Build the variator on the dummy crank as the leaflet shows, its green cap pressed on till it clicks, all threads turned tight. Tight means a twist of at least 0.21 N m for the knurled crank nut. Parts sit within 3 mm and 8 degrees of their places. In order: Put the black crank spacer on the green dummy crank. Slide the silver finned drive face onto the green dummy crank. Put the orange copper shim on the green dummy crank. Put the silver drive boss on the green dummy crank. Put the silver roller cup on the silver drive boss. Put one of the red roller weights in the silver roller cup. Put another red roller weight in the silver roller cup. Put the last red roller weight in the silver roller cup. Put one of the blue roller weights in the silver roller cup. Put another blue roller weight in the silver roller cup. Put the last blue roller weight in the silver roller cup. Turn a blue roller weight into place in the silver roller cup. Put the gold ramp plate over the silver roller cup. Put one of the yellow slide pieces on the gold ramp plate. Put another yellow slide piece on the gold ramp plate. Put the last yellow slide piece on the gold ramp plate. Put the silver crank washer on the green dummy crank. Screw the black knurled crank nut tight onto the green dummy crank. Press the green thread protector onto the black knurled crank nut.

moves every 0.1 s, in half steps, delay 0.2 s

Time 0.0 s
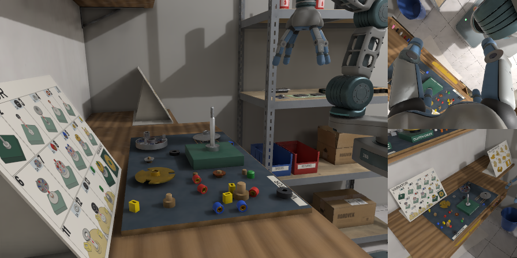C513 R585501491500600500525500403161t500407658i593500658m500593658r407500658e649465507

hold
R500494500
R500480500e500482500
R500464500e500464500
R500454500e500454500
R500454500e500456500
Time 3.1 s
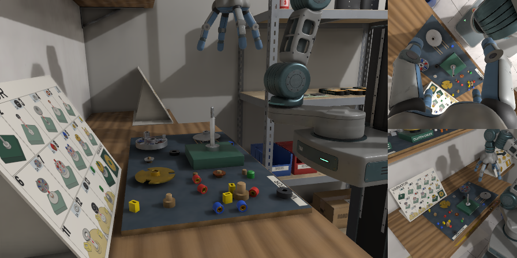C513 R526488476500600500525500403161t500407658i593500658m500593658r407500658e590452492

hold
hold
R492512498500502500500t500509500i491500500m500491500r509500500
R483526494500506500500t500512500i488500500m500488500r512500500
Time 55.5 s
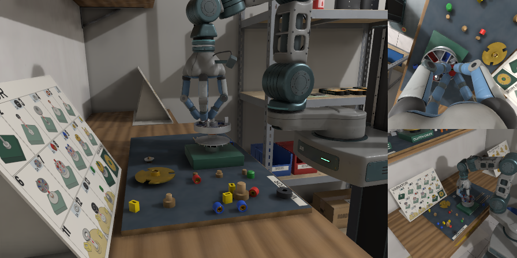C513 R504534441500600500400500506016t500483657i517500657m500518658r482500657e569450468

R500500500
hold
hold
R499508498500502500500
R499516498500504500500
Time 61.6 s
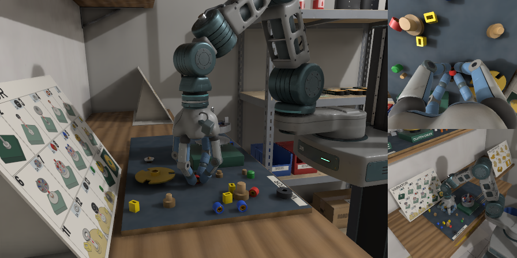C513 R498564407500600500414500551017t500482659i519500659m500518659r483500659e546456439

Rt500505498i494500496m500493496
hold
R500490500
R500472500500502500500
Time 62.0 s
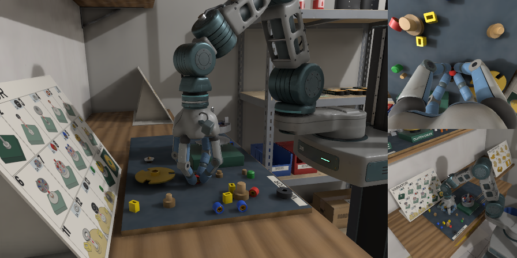C513 R498564407500600500414500551016t500483657i518500657m500518658r483500658e546456439

R507448512500508500500
R517426534500520500500e547480547
R526412554500534500500e562478561
R532406565502544499500
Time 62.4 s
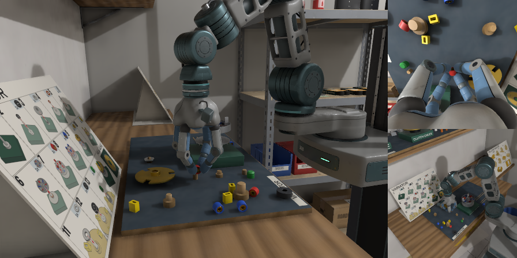C513 R499556409500600500416500555016t500483657i519500657m500518657r483500658e550454441

R536406567501548497500
R537406569501550497500
R538410575502544499500
R541420580502530499500
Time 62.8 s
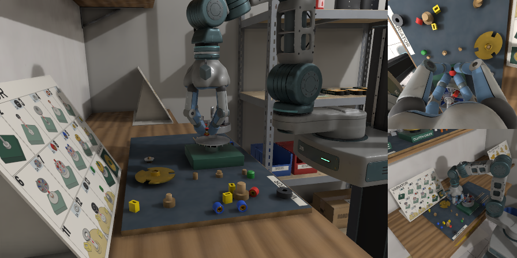C513 R506536422500600499438500578016t500483657i519500657m500518657r483500658e565450454

R542456582501518497500
R538506579
R529544559
R516558528
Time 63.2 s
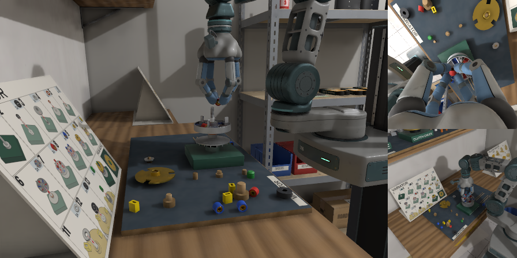C513 R515523439500600499454501589016t500483657i519500657m500518657r483500658e581452464

R503550505
R499532498
R500516500
hold
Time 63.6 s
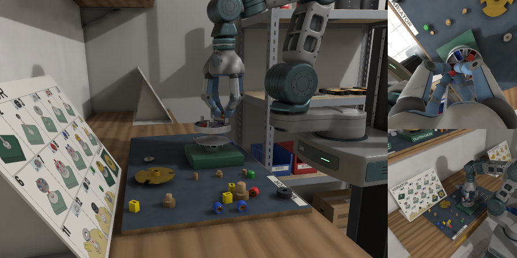C513 R518533444501600500454501589016t500483657i519500657m500518657r483500658e584453466

hold
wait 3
R500508500500502500500
R500516500
R500516500500502500500
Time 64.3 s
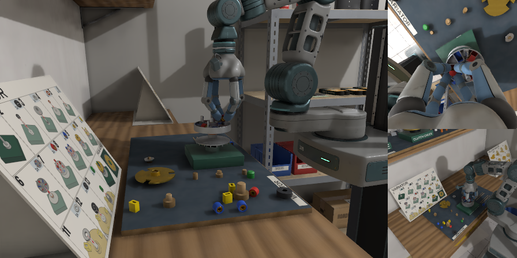C513 R518535444501600500454500589016t500483657i519500657m500518657r483500658e584452466

R500512500
hold
hold
hold
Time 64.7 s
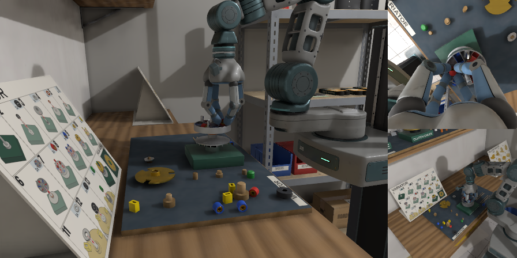C513 R518538444501600500456500590016t500483657i519500657m500518657r483500658e583452466

Ri495500498m500495498r507500496
Rt500502499i498500499m500497499r503500498
Rt500499500i501500500m500501500r499500500
Rt500498500i502500500m500502500r498500500
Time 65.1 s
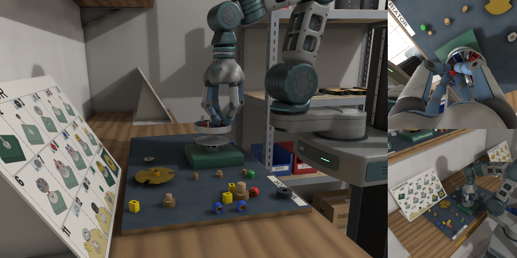C513 R517538444501600500456500590016t500483657i519500657m500518657r483500658e583452466

hold
hold
hold
hold
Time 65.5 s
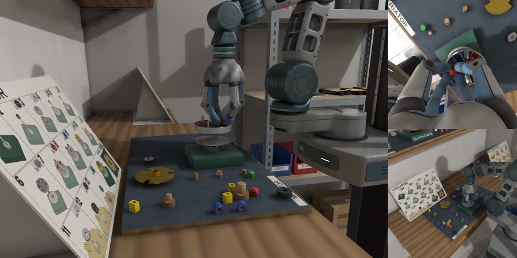C513 R517538444500600500456500590020t500481657i520500657m500520658r482500657e583452466

Rr498500501
R500492500t500499500i501500500
R500478500r497500501
R500458500i499500500r497500500
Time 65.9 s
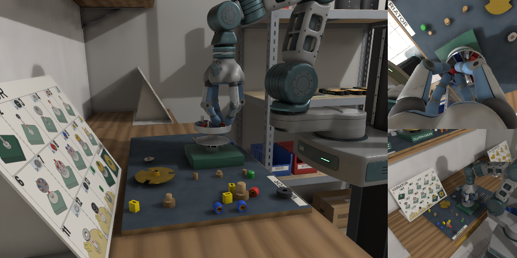C513 R518538444501600500456500590020t500481657i521500657m500520657r482500657e583452466

R500440500
R500438500501500502500i499500500r499500499e510504510
R500454500
R501476502r501500500
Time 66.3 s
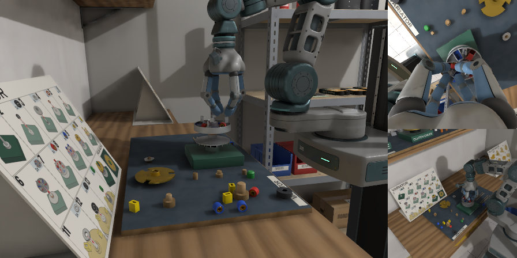C513 R518530444500600500456500590021t500480657i520500657m500520657r479500658e585453466

R500492500
hold
R500500500
hold
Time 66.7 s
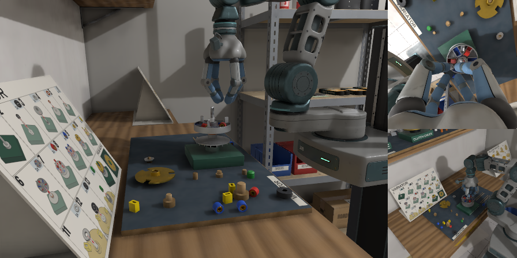C513 R518523444500600500456500590021t500480657i520500657m500520657r479500658e586453468

hold
Rt500496502i506500503m500504502r494500502
Rt500478506i528500507m500522506r470500507
Rt500455506i561500504m500548506r439500504
Rt500445502i581500490m500563500r419500490
Rt500451495i574500480m500555494r427500479
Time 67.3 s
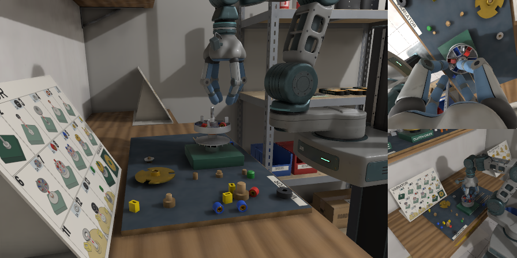C513 R518523444500600500456500590044t500468662i534500662m500530661r465500662e586453468

Rt500467493i551500476r449500476
Rm500516495
Ri513500489
Rr494500495
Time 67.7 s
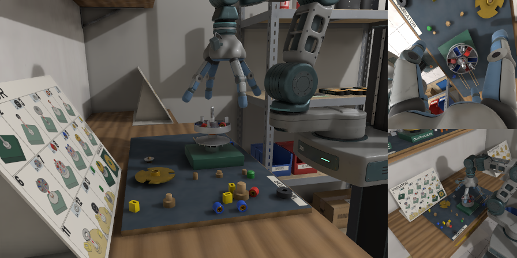C513 R518523444500600500456500590161t500410659i615500646m500590658r385500645e586453468

R501500493500498500500t500512500m500488500
R504500479500492500500m500488500
R509500458500478500500t500511500m500489500
R513500438500460500500t500510499m500490499
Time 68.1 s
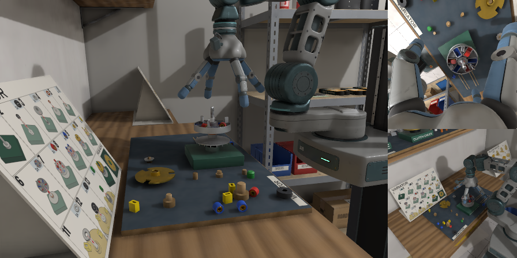C513 R518523443500600500454500589156t500413658i624500638m500588658r377500639e586453467

R513500426500444500500t500511500m500489500
R513500426500436500500t500511500m500489500
R513502433499434498500t500512500m500488500
R511506439499432498500t500511500m500489500
